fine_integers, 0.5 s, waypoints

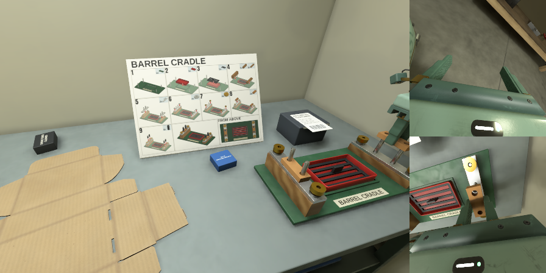R 485 -609 958, 0 -1 -100, 0 -100 1, 27. L -113 357 383, -86 -8 -51, -27 91 31, 110. Base. Head -14 34. Camera 222 -22 1238, 80 -20 -56, -25 -97 0
48537,-60894,95814,31351,-52,-43,2682,-11270,35702,38334,4809,-20535,-1646,11000,0,0,0,-2483,5992

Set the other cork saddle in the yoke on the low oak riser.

48494,-60901,94484,31358,-43,-34,0,-11263,35721,38329,4807,-20533,-1646,11000,-3,-6,0,-2481,5992
